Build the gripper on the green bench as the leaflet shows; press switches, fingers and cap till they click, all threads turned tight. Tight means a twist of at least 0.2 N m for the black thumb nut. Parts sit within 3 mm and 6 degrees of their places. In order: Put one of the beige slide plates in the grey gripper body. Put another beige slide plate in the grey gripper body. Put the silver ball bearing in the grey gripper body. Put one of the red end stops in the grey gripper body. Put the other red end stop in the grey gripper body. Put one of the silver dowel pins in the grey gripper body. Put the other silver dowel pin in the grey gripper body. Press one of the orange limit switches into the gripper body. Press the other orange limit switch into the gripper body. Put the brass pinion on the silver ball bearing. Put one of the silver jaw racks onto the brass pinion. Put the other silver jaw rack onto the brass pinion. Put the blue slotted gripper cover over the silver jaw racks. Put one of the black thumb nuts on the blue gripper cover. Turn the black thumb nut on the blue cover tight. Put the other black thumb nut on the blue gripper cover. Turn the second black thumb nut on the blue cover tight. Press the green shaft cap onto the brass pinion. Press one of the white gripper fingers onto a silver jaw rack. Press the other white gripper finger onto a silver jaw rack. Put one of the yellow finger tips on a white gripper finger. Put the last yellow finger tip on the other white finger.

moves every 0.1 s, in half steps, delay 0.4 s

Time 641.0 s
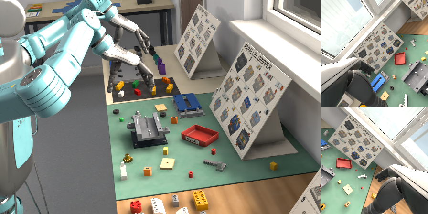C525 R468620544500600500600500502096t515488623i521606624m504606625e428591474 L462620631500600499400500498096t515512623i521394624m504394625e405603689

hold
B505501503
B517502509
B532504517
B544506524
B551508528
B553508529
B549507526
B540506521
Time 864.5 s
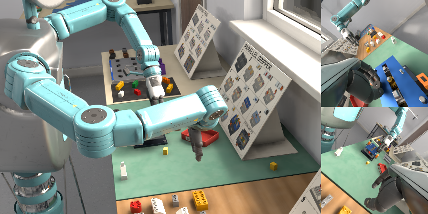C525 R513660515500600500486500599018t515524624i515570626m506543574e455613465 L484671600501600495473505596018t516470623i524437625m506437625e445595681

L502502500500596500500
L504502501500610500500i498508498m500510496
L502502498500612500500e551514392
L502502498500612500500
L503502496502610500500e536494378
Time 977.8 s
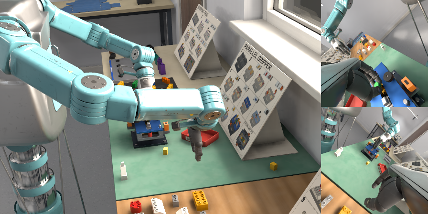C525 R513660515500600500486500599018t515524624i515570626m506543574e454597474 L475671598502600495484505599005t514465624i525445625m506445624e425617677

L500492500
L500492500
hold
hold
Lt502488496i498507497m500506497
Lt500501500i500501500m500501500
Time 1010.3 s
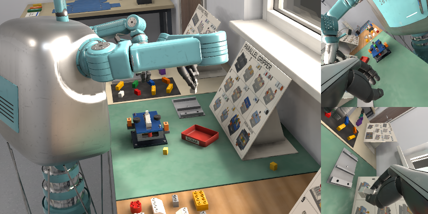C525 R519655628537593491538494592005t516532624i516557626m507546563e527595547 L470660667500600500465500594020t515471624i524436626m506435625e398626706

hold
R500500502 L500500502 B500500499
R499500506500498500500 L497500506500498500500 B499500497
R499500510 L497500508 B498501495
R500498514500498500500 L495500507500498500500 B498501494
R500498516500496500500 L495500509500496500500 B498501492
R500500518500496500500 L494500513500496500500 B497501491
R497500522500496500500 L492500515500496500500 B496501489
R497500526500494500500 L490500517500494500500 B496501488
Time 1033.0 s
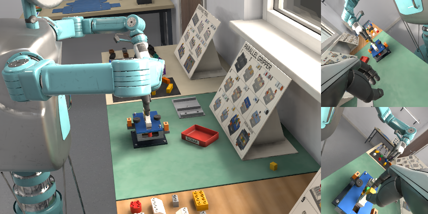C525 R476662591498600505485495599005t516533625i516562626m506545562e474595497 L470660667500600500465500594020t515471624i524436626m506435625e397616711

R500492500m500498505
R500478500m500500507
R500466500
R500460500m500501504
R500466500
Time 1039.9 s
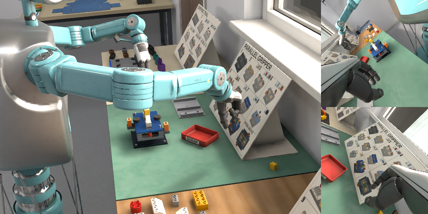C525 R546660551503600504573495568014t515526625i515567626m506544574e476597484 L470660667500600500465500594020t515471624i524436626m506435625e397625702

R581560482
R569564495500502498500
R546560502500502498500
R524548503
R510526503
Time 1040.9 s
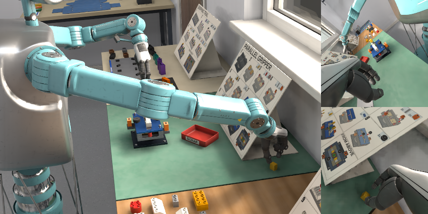C525 R574682539504600504581495558014t515526625i515567626m506544574e487614506 L470660667500600500465500594020t515471624i524436626m506435625e397625702

R498528500
R500532498
R500526500
hold
R500504500
hold
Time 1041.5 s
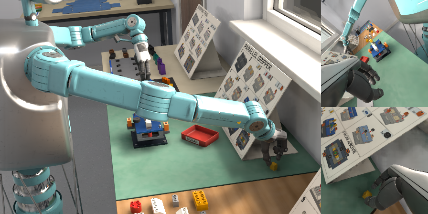C525 R574686539504600503581495558014t515526625i515567626m506544574e487617508 L470660667500600500465500594020t515471624i524436626m506435625e397625702

hold
Rt500505500i500496500
Rt500507500i500494500
Ri500494500
Rt500506500i501494500
Rt500505500i501494500
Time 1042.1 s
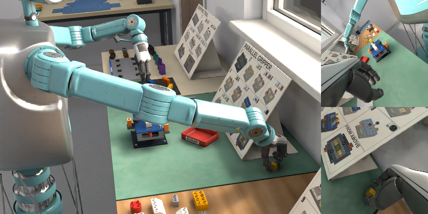C525 R574689539504600503581494558014t515526625i515567626m506544574e487619509 L470660667500600500465500594020t515471624i524436626m506435625e397625702

Rt500503500
Rt500506498i500493498m500500499
Rt501512495i502488495m500500497
R500498500t502517493i503484493
R500484500m500500497e503480492
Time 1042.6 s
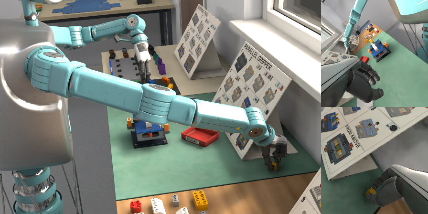C525 R574689539504600503581494558003t515534625i516560626m506543574e487619509 L470660667500600500465500594020t515471624i524436626m506435625e397625702

R500468500m500500497e504470484
R500458498t501516495i502484494m500500497
R500460500m500500497
R500474500
Rt502516495m500500497
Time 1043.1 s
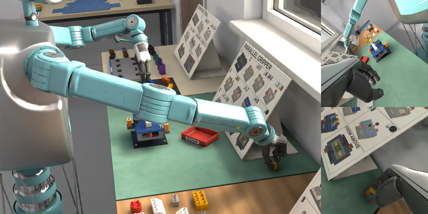C525 R574687539504600503581495558001t515535624i517558625m506544571e488615507 L470660667500600500465500594020t515471624i524436626m506435625e397625702

hold
hold
Rm500500497
Re500514498
Re497522496
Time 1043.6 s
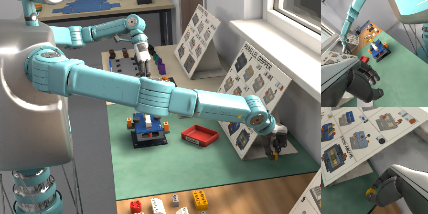C525 R574680539504600503581494558001t515535624i516558625m507544566e487612505 L470660667500600500465500594020t515471624i524436626m506435625e397625702

Rm500501499e495524495
Re496522499
R500500500e496522501
Re496524501
Re496526501
Re496526503
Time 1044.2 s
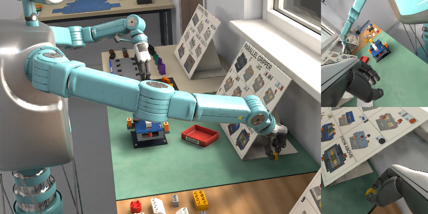C525 R574680539504600503581495558001t515535624i516558625m507544563e486616504 L470660667500600500465500594020t515471624i524436626m506435625e397625702

Re495524505
R500500500e497522508
Re497522510
Re496524512
R500500500498500500500e496524514
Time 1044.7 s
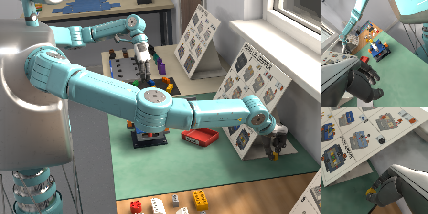C525 R574680539504600503581494558002t515535624i516558625m507545563e485623505 L470660667500600500465500594020t515471624i524436626m506435625e397625702

Re496522516
Re498522518
hold
hold
Rt503516494
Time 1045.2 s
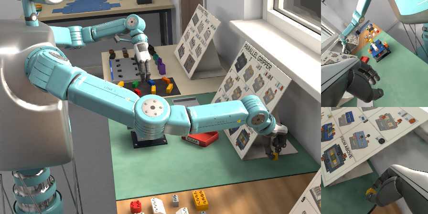C525 R574680539504600503581495558002t515535624i516558625m507545563e484629508 L470660667500600500465500594020t515471624i524436626m506435625e397625702

hold
hold
R481486493
R457470486502500500500e466522437
R431458487502498500500
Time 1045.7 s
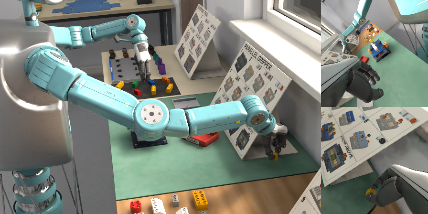C525 R574680539504600503581495558002t515535624i516558625m507545563e483631509 L470660667500600500465500594020t515471624i524436626m506435625e397625702

R416454493500494500500
R407454504500492502500
R403456515502488502500
R404460526502486502500
R407464534502484502500
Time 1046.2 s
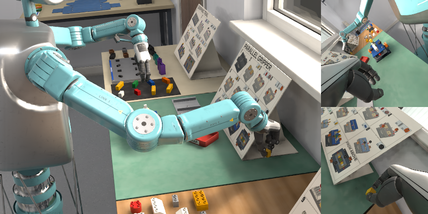C525 R563673537505600503581494559002t516535624i516558625m507545563e474634493 L470660667500600500465500594020t515471624i524436626m506435625e397626702

R408466542502482502500
R409468550500480502500
R412472555500478502500
R415476559502476502500
R419476564502474502500
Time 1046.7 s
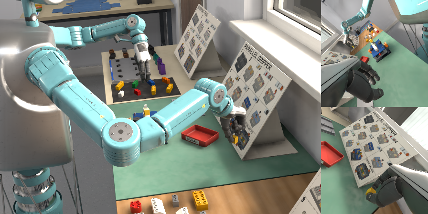C525 R538662543505600504573494568002t516535624i516558625m507545563e464628478 L470660667500600500465500594020t515471624i524436626m506435625e397626702

R420478568502472502500
R422480570500472500500
R424482571500472500500
R426486573502470502500
R427488575502468502500
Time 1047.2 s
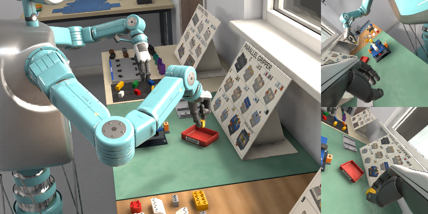C525 R516655558504600504557494582002t516535624i516558625m507545563e464627478 L470660667500600500465500594020t515471624i524436626m506435625e397626702

R429490577500466500500
R431492580500466500500
R433496580502464500500
R435500578502464500500
R440508575500466500500
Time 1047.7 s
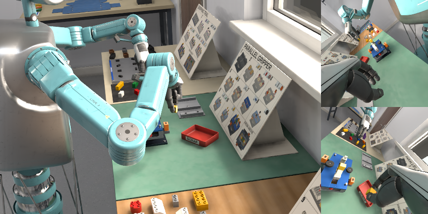C525 R495651578502600506532494594002t516535624i516558625m507545563e472635491 L470660667500600500465500594020t515471624i524436626m506435625e397626702

R447514568500468500500
R461522549502476500500
R478526529502486500500
R488520513
R497508504500498500500
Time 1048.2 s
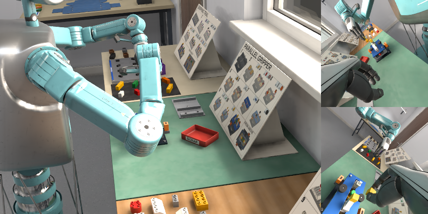C525 R478652599501600506501494600002t516535624i516558625m507545563e479641512 L470660667500600500465500594020t515471624i524436626m506435625e397626702

hold
hold
R502504500502496502500
R502510500502492502500
R502512498
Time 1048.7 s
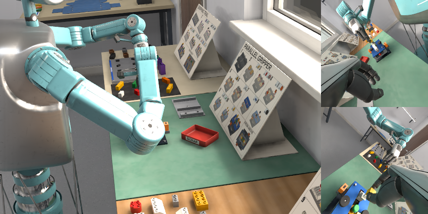C525 R474656604501600506491494599002t516535624i516558625m507545563e478643515 L470660667500600500465500594020t515471624i524436626m506435625e397626702

R500510498
R500510500
R500508500
R500504500
R500502500
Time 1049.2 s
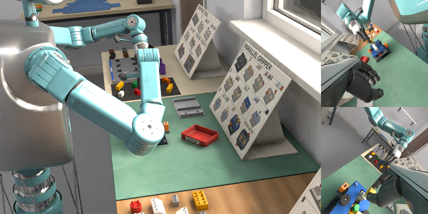C525 R474658604499600507487493599002t516535624i516558625m507545563e477644514 L470660667500600500465500594020t515471624i524436626m506435625e397626702

hold
hold
R500506500
R500512500500500498500
R500512500
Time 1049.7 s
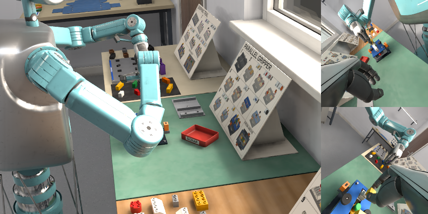C525 R474659604499600507487493599002t516535624i516558625m507545563e477645514 L470660667500600500465500594020t515471624i524436626m506435625e397626702

R500510500
hold
hold
hold
Rt501508498i501492497
